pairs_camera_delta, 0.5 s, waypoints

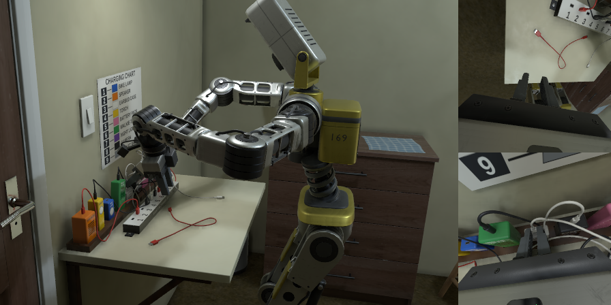R -346 106 1631, -70 63 34, 20 -28 94, 11. L -166 91 1257, 14 81 57, 20 -59 78, 25. Base. Camera 672, 3 -96 -29

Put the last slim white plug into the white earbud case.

R: position x=+2 y=+18 z=+6 rotation rx=+0.0 ry=+0.1 rz=-0.1 grip=-11 | L: position x=+0 y=+1 z=+0 rotation rx=+0.0 ry=+0.0 rz=+0.0 | base forward=+0 left=+0 turn_left=+0.0
